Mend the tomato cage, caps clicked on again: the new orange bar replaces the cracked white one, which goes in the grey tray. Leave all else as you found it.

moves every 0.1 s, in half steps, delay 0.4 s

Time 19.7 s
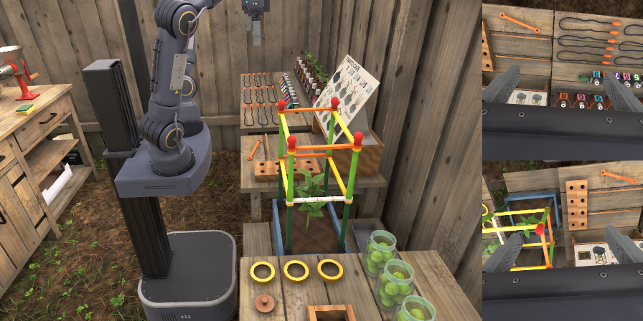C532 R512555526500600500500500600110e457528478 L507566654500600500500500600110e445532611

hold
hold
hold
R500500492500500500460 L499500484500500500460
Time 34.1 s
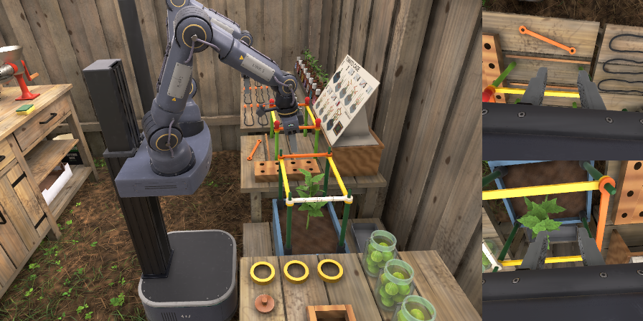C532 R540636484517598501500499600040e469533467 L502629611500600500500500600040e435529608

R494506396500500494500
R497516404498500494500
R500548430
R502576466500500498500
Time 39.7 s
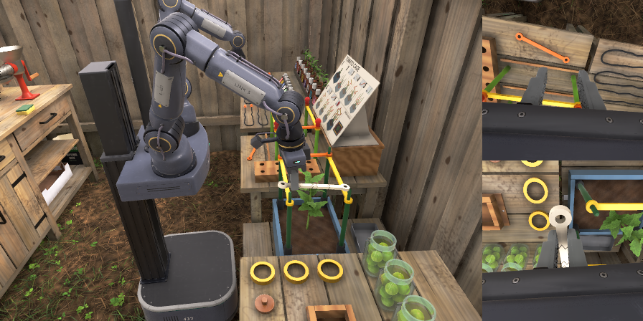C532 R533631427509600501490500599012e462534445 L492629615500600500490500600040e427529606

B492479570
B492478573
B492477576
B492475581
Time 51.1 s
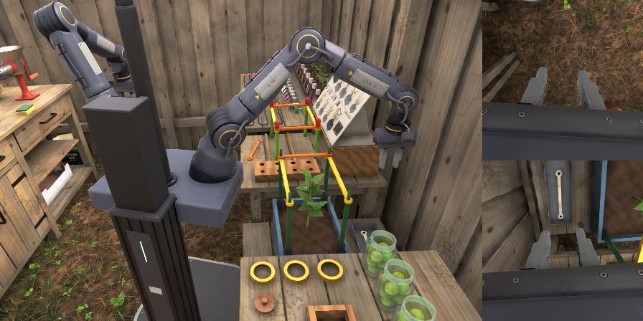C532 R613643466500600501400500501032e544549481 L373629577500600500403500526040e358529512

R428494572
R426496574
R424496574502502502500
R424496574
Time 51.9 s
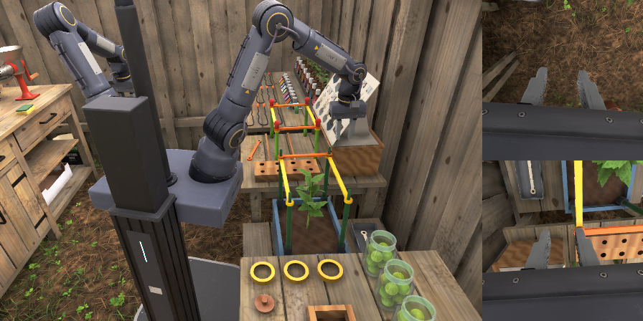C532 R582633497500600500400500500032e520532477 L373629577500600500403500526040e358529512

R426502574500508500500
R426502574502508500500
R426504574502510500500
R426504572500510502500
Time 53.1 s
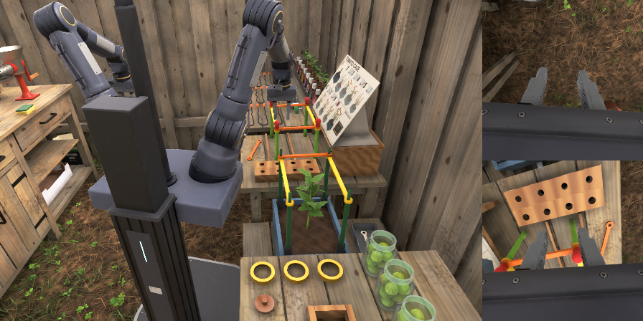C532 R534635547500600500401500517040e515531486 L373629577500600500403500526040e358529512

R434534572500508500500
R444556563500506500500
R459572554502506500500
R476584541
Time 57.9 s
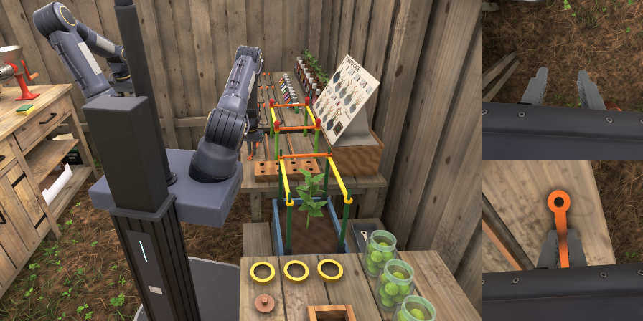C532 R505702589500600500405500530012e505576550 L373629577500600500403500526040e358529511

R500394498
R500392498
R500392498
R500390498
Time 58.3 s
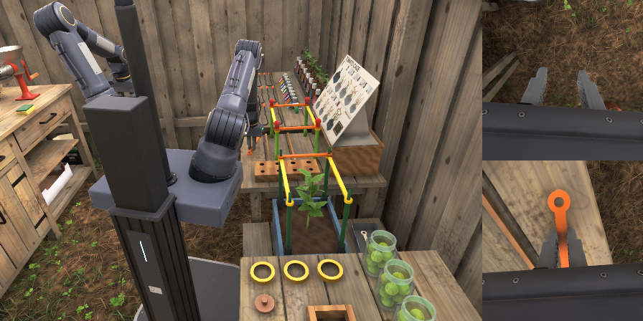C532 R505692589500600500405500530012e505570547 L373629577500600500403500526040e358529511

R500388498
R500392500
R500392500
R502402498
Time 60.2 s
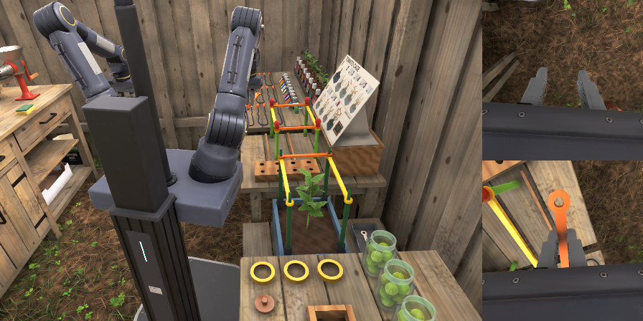C532 R505637589500600500405500530012e504540520 L373629577500600500403500526040e358529511

B503504486
B504507478
B505510469
B506512462
B508514456
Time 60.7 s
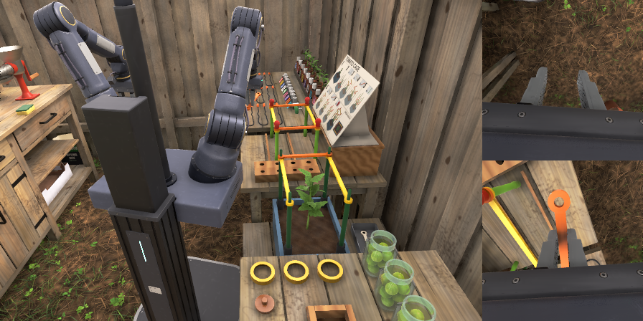C532 R506637588500600500405500531012e504540520 L373629577500600500404500527040e358529512

B510516449
B510518443
B511519438
B512521432
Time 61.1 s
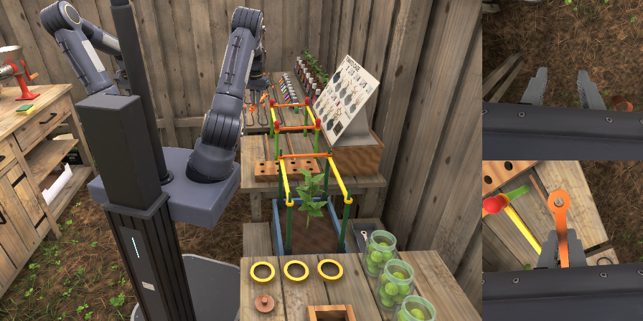C532 R512637585500600500408500539012e505540517 L380629585500600500406500535040e359529522

B513522429
B514523424
B515524422
B515524421
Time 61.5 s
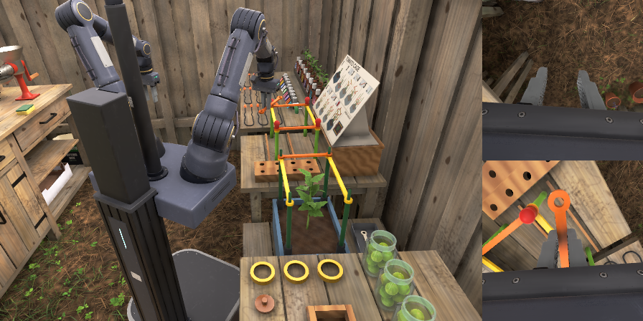C532 R524637576500600500416500555012e505540510 L394629599500600500414500551040e362529540

B516525418
B515525419
B515525419
B515525420
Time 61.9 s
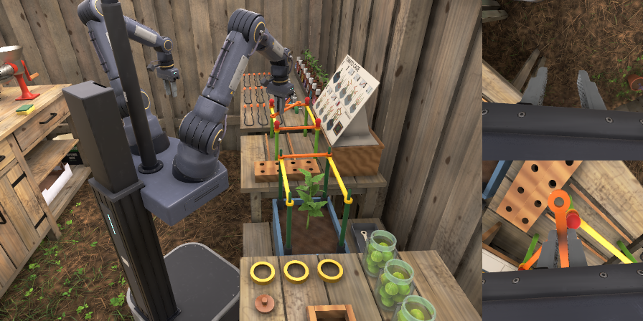C532 R537637561500600500431500572012e504540501 L415629613500600500428500569040e371529563

B515525418
B515524421
B514522427
B513521430
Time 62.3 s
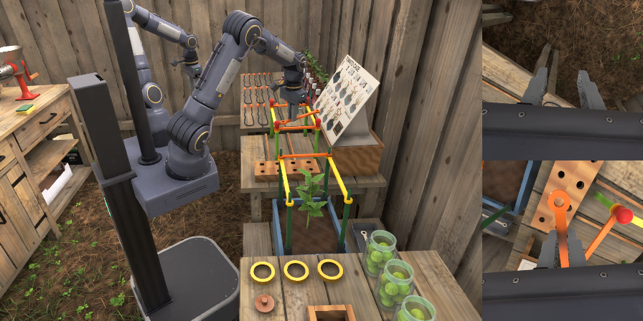C532 R547637542500600500451500587012e500540492 L442629623500600500447500585040e387529585

B512520433
B511519439
B510518445
B509516450
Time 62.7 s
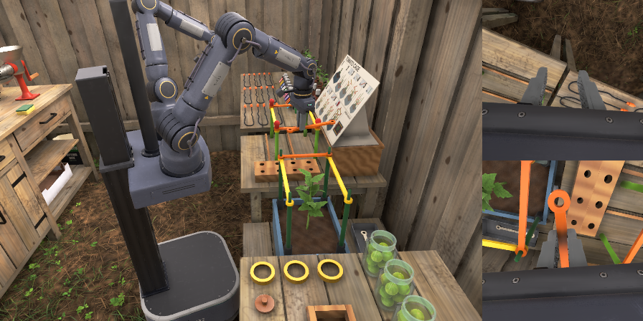C532 R552637522500600500473500596012e495540485 L470629625500600500469500595040e407529601

B508514456
B506511463
B505509471
B504506479
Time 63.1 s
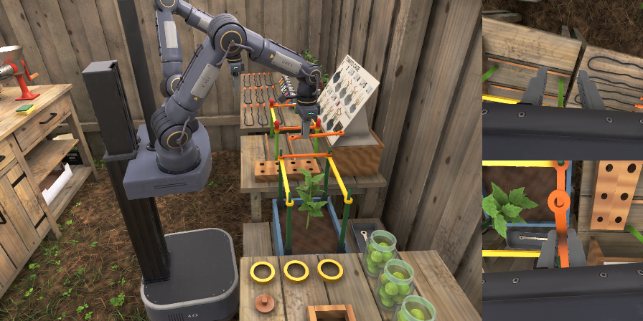C532 R553637505500600500492500600012e489540480 L491629622500600500487500599040e425529611

B502504487
hold
hold
hold
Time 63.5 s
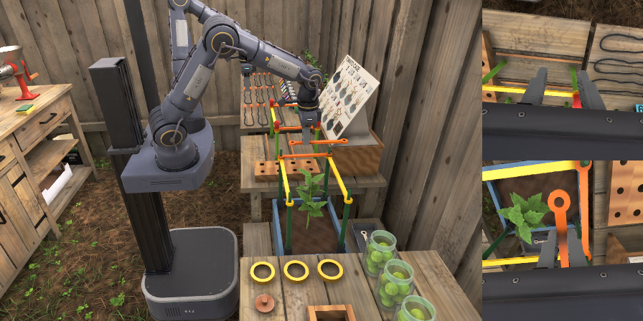C532 R551637495500600500503500600012e485540477 L504629619500600500499500600040e437529615

hold
R497500486
R492500470
R489500443500498500500
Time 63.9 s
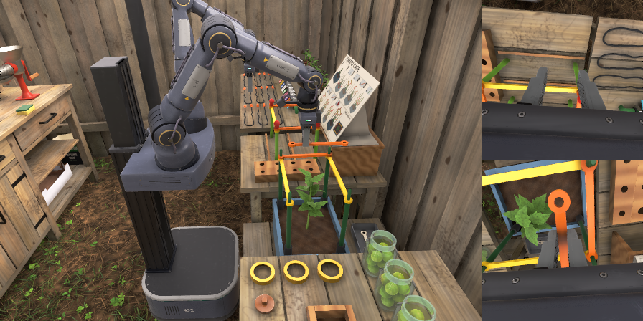C532 R551637493500600500506500600012e484540477 L506629618500600500501500600040e439529615

R486502423
R483504409500496500500
R482502401
R482502401500498500500
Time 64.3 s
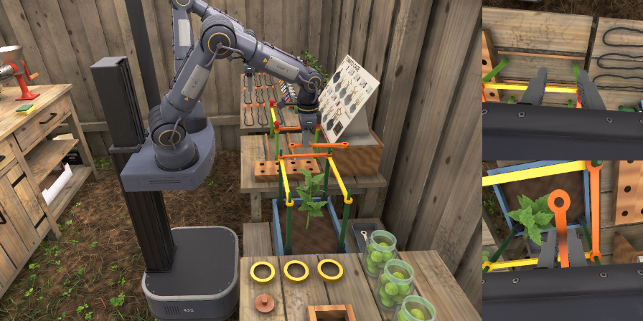C532 R550637490500600500506500600012e484540475 L506629618500600500501500600040e439529615

R482504401500498500500
R482504401500496500500
R483504405
R485516419500498500500
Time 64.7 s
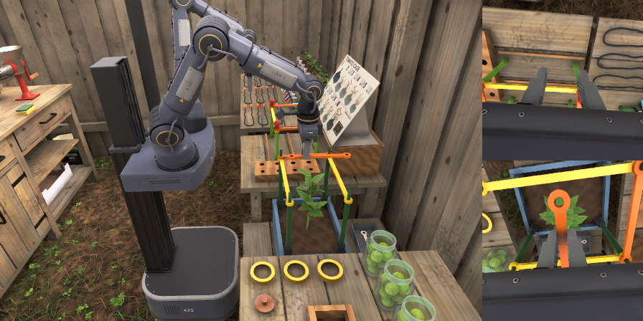C532 R547638471500600500503500600012e480539467 L506629618500600500501500600040e439529615

R488528439
R492532466
R497528488
R498516500
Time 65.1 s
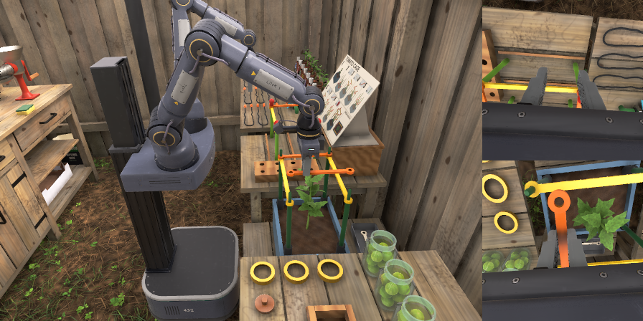C532 R544639450500600500501500600012e477540459 L506629618500600500501500600040e439529615

hold
R498498500500498498500
R498498500
R498500500500500500500
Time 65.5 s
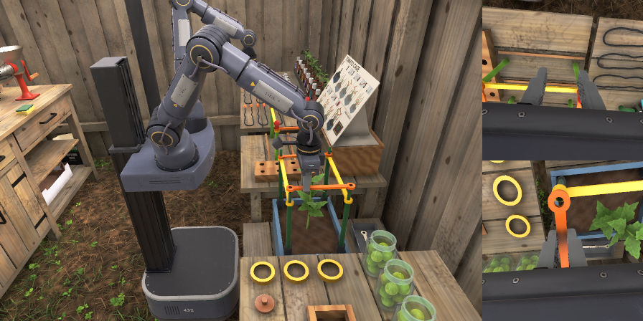C532 R543646441499600500500500600012e480543455 L506629618500600500501500600040e439529615

hold
hold
R496500500
R496504500
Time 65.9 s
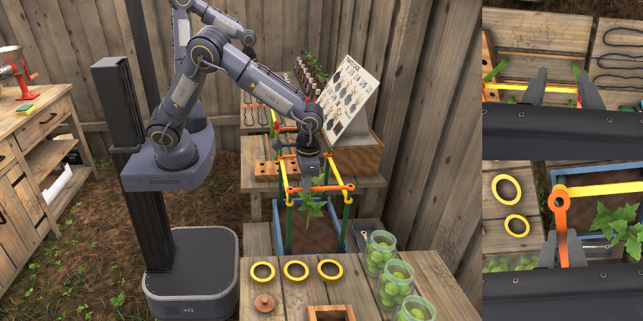C532 R543646441500600500499500600012e479543455 L506629618500600500501500600040e439529615

R498508500
R498514500
R498516500
hold
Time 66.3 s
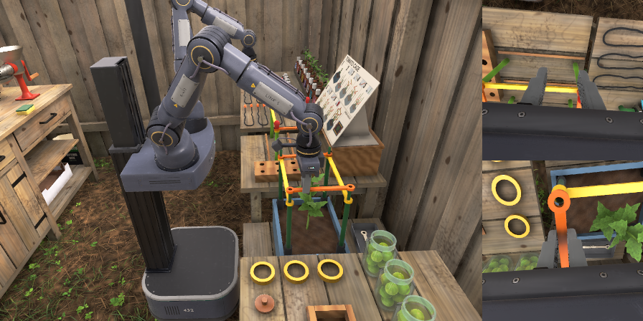C532 R543647441500600500500500600012e480543455 L506629618500600500501500600040e439529615

hold
hold
hold
R498498502
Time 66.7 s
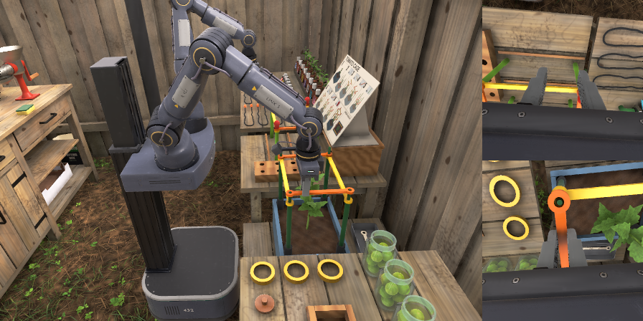C532 R542650441500600500500500600012e481544455 L506629618500600500501500600040e439529615

hold
R498496502
hold
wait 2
R498506500
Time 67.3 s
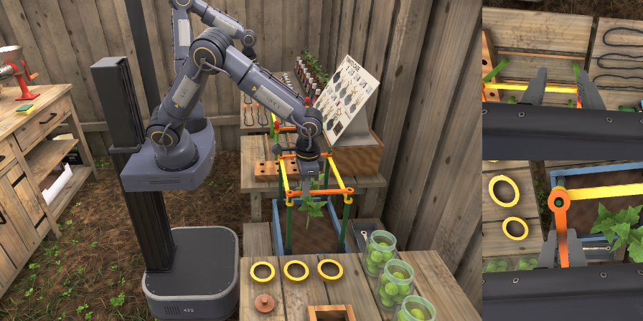C532 R542650441500600500500500600012e481544455 L506629618500600500501500600040e439529615

R498514500
R498522500
R498526500
R498524500
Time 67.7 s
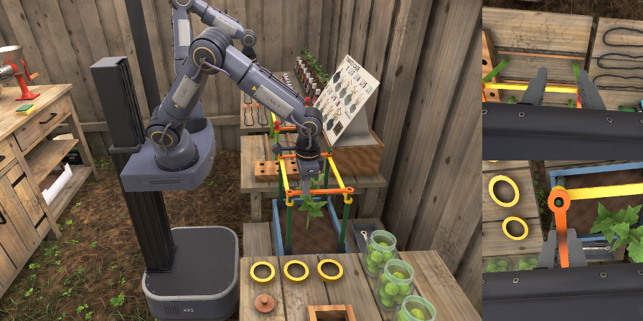C532 R543650441500600500500500600012e481544455 L506629618500600500501500600040e439529615

R498518500500500500528
hold
hold
hold
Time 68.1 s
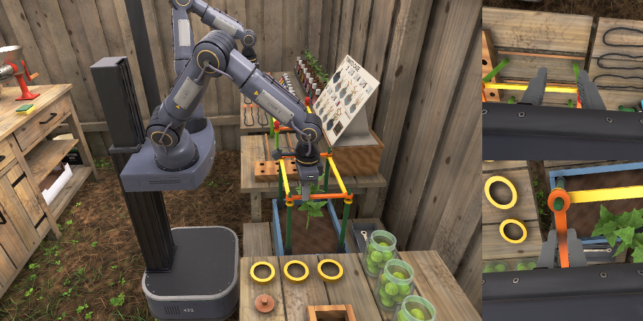C532 R542655441500600500500500600012e483546454 L506629618500600500501500600040e439529615

hold
hold
hold
hold
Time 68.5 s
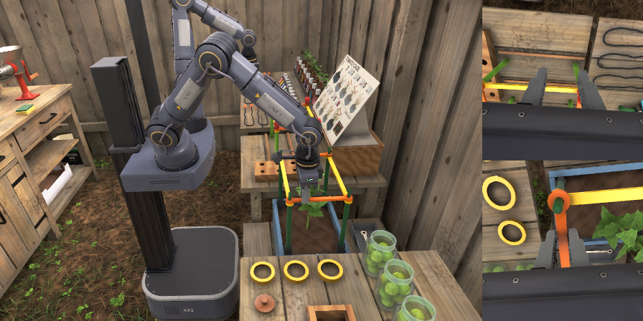C532 R542656441500600500500500600023e484547454 L506629618500600500501500600040e439529615

R498486500 L500500502500500500505
R498468500 L502500502
R498440500 L504502502
R498420504500500500505 L506502504
R499414522 L508504506
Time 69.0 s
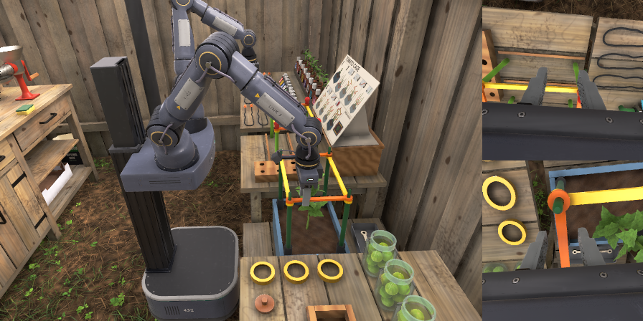C532 R542656441500600500500500600040e484547454 L506629618500600500501500600040e439529615

R499422546 L512506507
R498452572 L516508507
R497480592500500500500 L521508509
R496496602 L525510511
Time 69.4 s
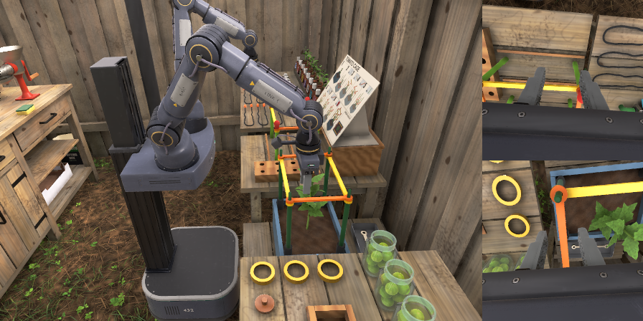C532 R542642442500600500500500600040e479542455 L508629618500600500501500600045e441530616

R496498604 L527510512
R496500602 L527510510
R496500602 L527510510
R498498600 L527510510
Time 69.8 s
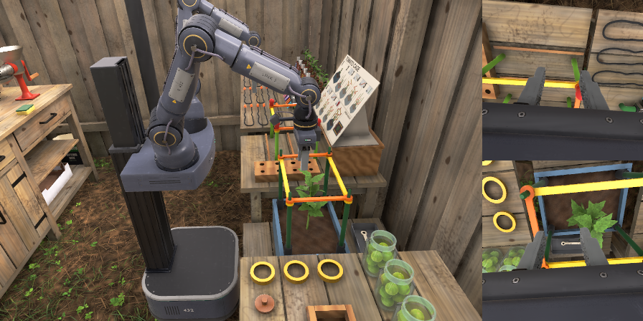C532 R542634459500600500500500600045e474537461 L512631620500600500501500600045e445531617

R498498600 L529510512
R496498604 L529512512
R496498602 L529512510
R498498602 L529510510500498498500
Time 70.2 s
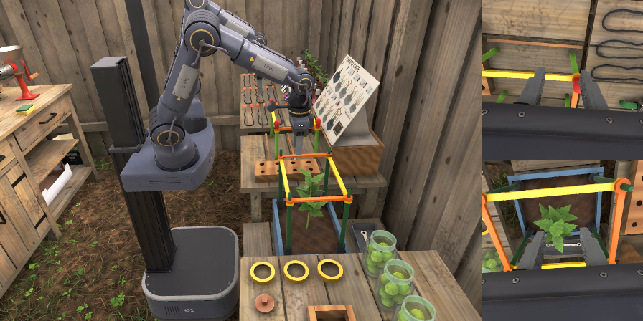C532 R542634481500600500500500600045e475536468 L518634623499600500501500600045e452533620

R498500602 L529510510
R496500598 L527512510
R496500600 L529512510
R498498600 L527510510
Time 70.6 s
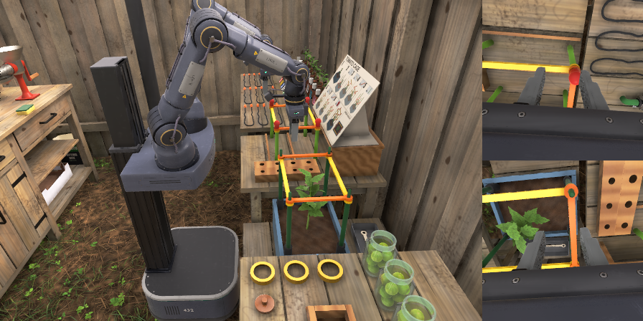C532 R541634504500600500500500600045e478536477 L525637625500600500501500600045e459535621

R498498600 L527508510
R496498598 L523508509
R496498598 L520508507
R496498598 L518506505
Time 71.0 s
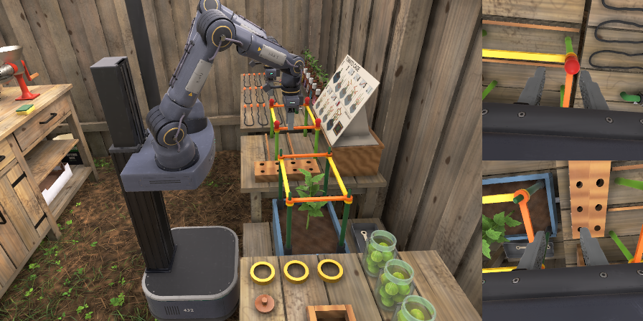C532 R541634527500600500500500600045e482538489 L532640628500600500500500600045e465538623

R498502600 L516504505
R497520584 L510504503
R496538566 L506502502
R498540534 L504500500
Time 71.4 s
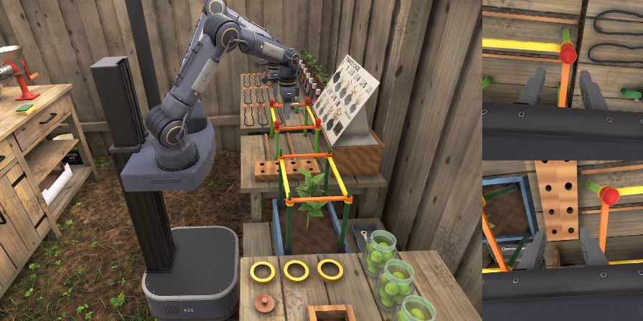C532 R541634549500600500500500600045e485542502 L537642630500600500500500600045e470541624

R498532508 L504498500
R498516498 L502498498
hold
R498500498
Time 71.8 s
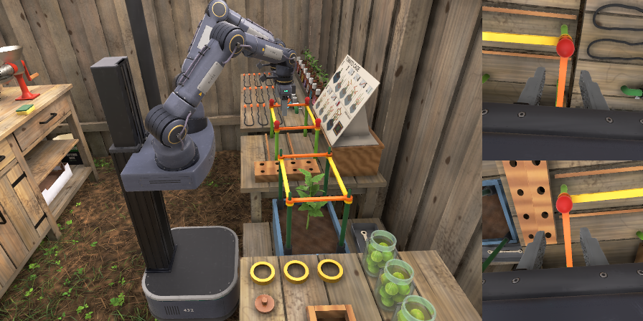C532 R540639567500600500500500600045e488550515 L540643632500600500500500600045e473543625

hold
hold
hold
R498498496
R498498494 L498498496
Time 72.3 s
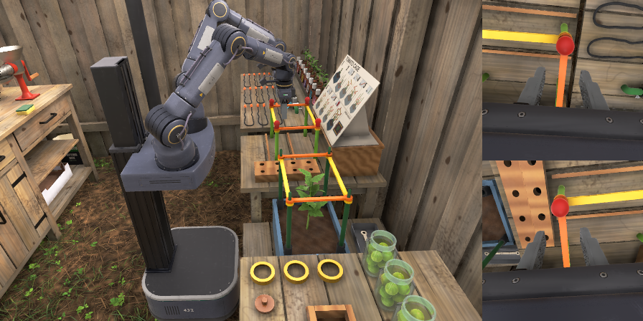C532 R540643567500600500500500600045e489552517 L541643632500600500500500600045e473543625

hold
hold
hold
R504508500 L502508500502498500500
R508520502 L504520502
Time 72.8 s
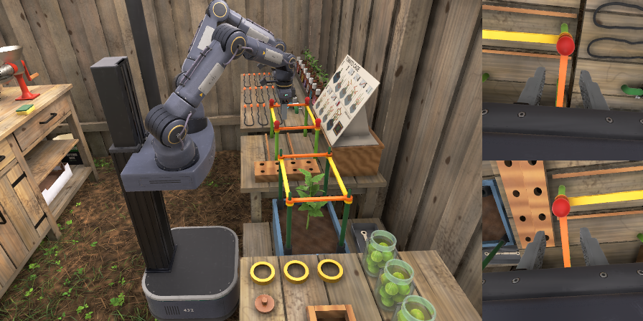C532 R540643567500600500500500600045e489552516 L540643631500600500500500600045e473543625

R506538500 L504536502500498500500
R502548498 L500546500
R498552498500498500500 L498552498
R498550498 L496548498
R498540498 L496538498
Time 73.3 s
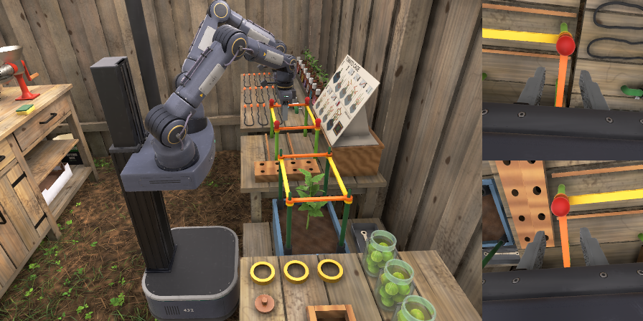C532 R541645567500600500500500600045e490553517 L541645632500600500499500600045e475544625

R498530498 L498528498
R498514498 L498512498
hold
hold
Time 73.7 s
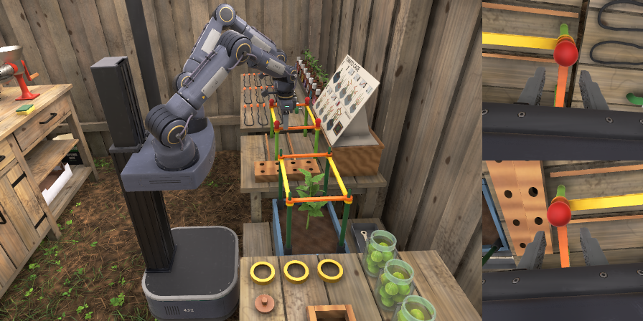C532 R542656567499600500499500600045e493558519 L542656632500600500499500600045e480549627

R498498498500500498460 L498498498500500500460
R498498498500500498460 L500498498500500500460
R498498498500500500460 L500498498500500500460
R498498498500500500461
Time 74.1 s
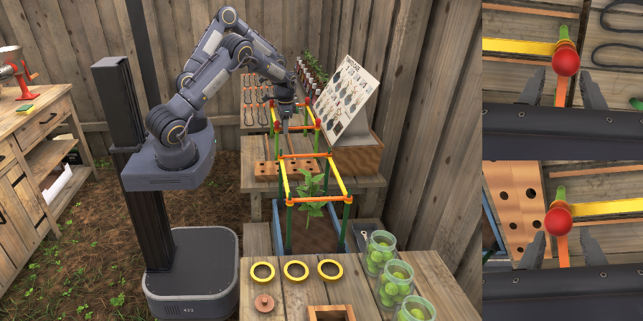C532 R542661567500600500499500600045e494560520 L541660632500600500499500600045e482550627

hold
L498498498500500500468
hold
hold
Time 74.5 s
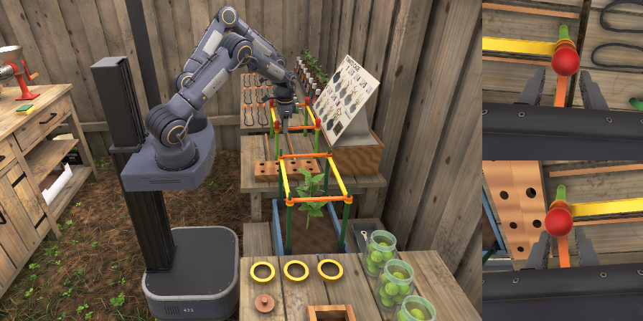C532 R542660567500600500499500600025e494560520 L541660632500600500499500600045e482551627

hold
hold
hold
hold
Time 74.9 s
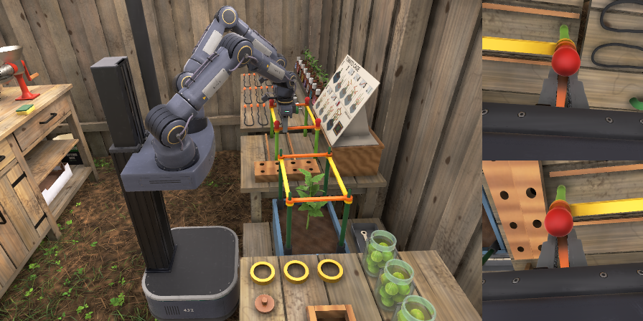C532 R542660567500600500499500600012e494560521 L542660632500600500499500600012e482551627

R498484498 L498484498
R498468498 L498468498
R498446500 L498446498
R498428498 L498428498
R498410496 L500410496
R497402490500502500500 L499402490
R496404470 L498404470
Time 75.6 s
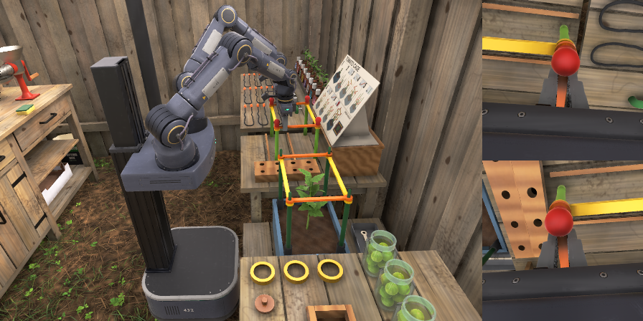C532 R542658567500600500499500600012e493558520 L541658632499600500499500600012e481549627

R495412452 L497410452502502498500
R496420434 L496418434
R496424424500500498500 L496424424
R496430422 L496430422
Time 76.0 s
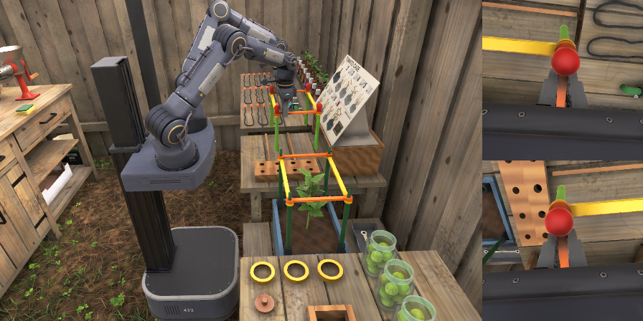C532 R542639566500600500500500600012e489551516 L542640631500600500499500600012e473543624

R494432422 L496430422
R494432422 L496432422
R495432420500500498500 L495432420498500498500
R495440416 L495440416
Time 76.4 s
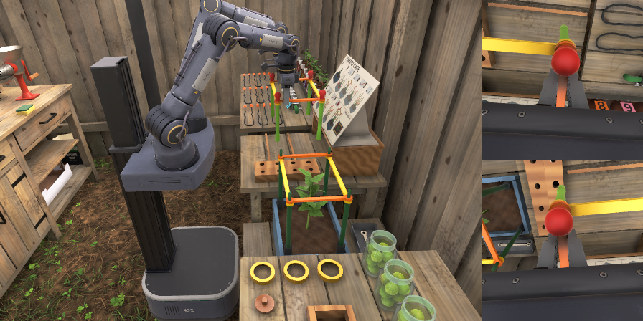C532 R541622553501600500500500600012e483542505 L541622618500600501500499600012e467537619

R497448410 L495448412500500498500
R497458404 L497460404e517500483
R496470400 L496470400
R496482398 L496482398
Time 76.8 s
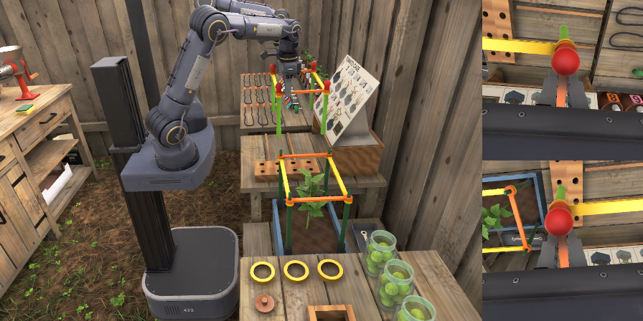C532 R541607536501600500500500600012e476535492 L541607601501600500500500600012e464534614

R496490398 L496490396
R496496398 L496496398
R496496396 L496498396
R496496398 L496496396
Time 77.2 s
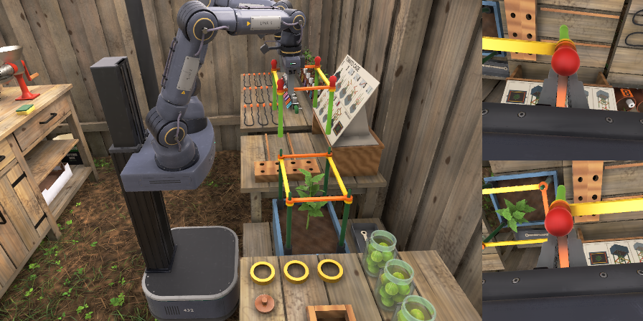C532 R540598516501600500500500600012e469531480 L540598581501600501499499600012e467533610

R496496398 L496496396
R496498398 L496498400
R496496398 L496498400
R496496396 L496496396
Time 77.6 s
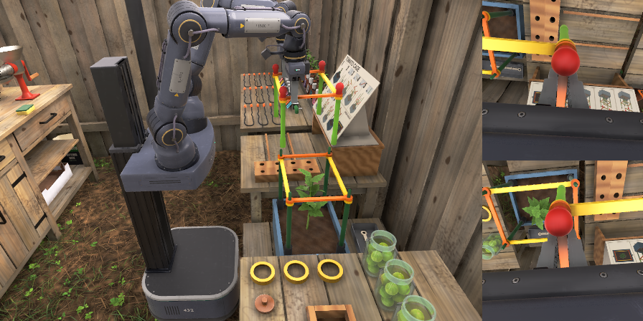C532 R540597493501600500500500600012e464530471 L540597558501600501499499600012e474534602

R496496400 L496496398
R496496400 L496498400
R496500402 L497502404
R498516424 L498514424
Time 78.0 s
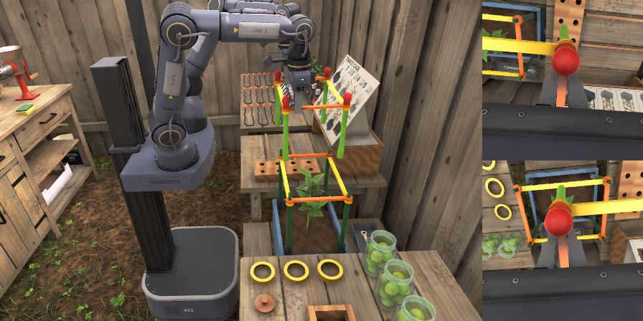C532 R540597470501600500500500600012e461530464 L540597535501600501499499600012e482537589

R497528450 L497528450
R497530478 L497532478e513516487
R498526496 L496526496
R496514502 L498514502
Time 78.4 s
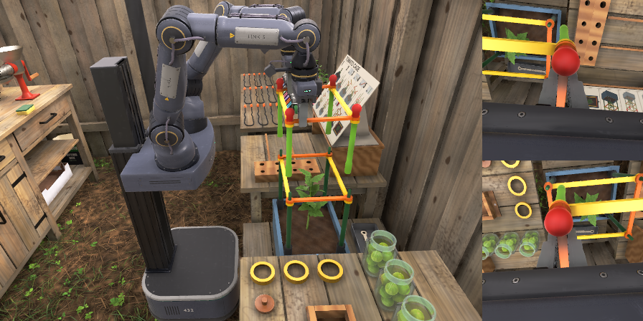C532 R539597448501600500500500600012e461532460 L539597513501600501499499600012e488542572

R496502502500500498500 L498504502
hold
hold
hold
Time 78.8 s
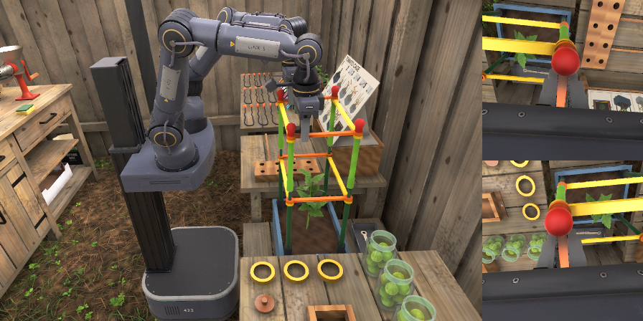C532 R539603441501600500500500600012e463533459 L539603505501600501499499600012e490546567

hold
R498496504 L498496504
R498496506 L498498508
R498496506
hold
